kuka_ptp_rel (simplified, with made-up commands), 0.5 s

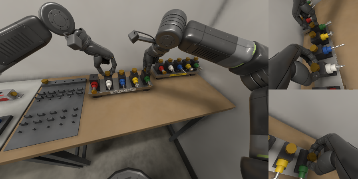R joints 128 46 -91 106 74 -87 70, 579 -199 105, -1 1 -100, 98 -18 -1, 19, tips 14 30 124, 23 64 125, 6 63 125, -10 41 58, -21 40 52. L joints 113 23 -74 80 102 -74 -14, 580 -3 106, 0 0 -100, -30 95 0, 19, tips 14 -30 124, 24 -64 125, 6 -63 124, -10 -41 57, -22 -40 52. Torso joints 118. Base. Head -15 31. Camera 219 -24 361, 66 -22 -72, -24 -97 7

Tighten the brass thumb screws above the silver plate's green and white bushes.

R: PTP_REL {A1 0.16, A2 0.41, A3 -0.05, A4 0.46, A5 -0.05, A6 0.52, A7 -0.74}
R: GRIP(21.7)
R: SET_thumb({thumb_x -2.3, thumb_y -12.2, thumb_z 2.7})
R: SET_index({index_x 0.7, index_y 4.7, index_z 1.0})
R: SET_middle({middle_x 0.2, middle_y 5.2, middle_z 1.3})
R: SET_ring({ring_x 0.1, ring_y -0.2, ring_z 1.4})
L: PTP_REL {A1 0.31, A2 0.26, A3 -0.46, A4 0.58, A5 -0.08, A6 0.46, A7 1.13}
L: GRIP(21.3)
L: SET_thumb({thumb_x -0.9, thumb_y 10.1, thumb_z 2.6})
L: SET_index({index_x 1.4, index_y -7.8, index_z 1.6})
L: SET_middle({middle_x -0.1, middle_y -3.7, middle_z 0.9})
L: SET_little({little_x -0.4, little_y -0.1, little_z 0.9})
